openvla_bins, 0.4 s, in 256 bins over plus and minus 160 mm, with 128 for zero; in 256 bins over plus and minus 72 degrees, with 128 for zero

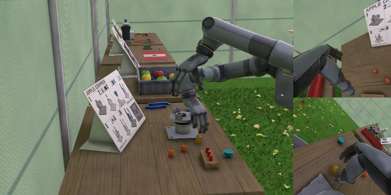R 228 134 1551, 2 96 29, 39 26 -89, 47, tips 17 12 124, 26 76 125, 6 76 124, -13 41 66. L 147 -30 1293, 2 96 29, 92 -13 36, 96, tips 17 13 122, 29 -106 123, 6 -107 125, -18 -107 121. Base. Camera 1510, -2 -96 -29

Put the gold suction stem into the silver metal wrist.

128 129 129 128 128 128 112 128 130 128 128 128 128 128 128 128 128 128 127 128 128 128 128 128 128 255 128 128 128 128 128 128 128 128 128 128 128 128 128 128 128
